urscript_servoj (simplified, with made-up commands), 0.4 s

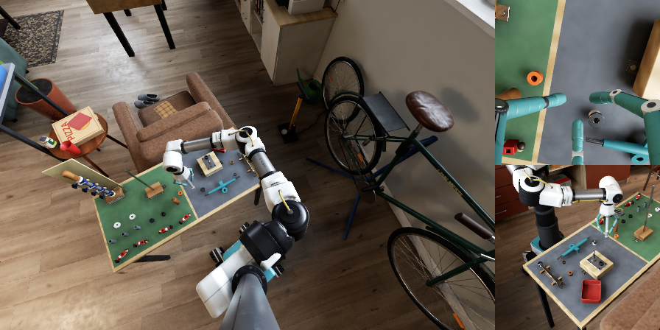R joints 75 23 -92 78 -103 79 -8, 541 -16 84, 0 0 -100, -42 -91 0, 36, tips 0 -24 199, 22 12 200, -21 12 199. Torso joints 403. Camera 37 -45 1166, 32 -26 -91, -63 -78 0
servoj([1.3127, 0.4016, -1.6101, 1.3656, -1.7935, 1.3819, -0.1440])
rq_move(203)
set_thumb([0.000, -0.024, 0.199])
set_index([0.022, 0.012, 0.200])
set_middle([-0.021, 0.012, 0.199])
set_torso([0.403])

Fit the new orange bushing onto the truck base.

servoj([1.2751, 0.1893, -1.6157, 1.1276, -1.8151, 1.3442, -0.2088])
set_thumb([0.000, -0.023, 0.199])
set_index([0.021, 0.012, 0.200])
set_middle([-0.021, 0.013, 0.199])
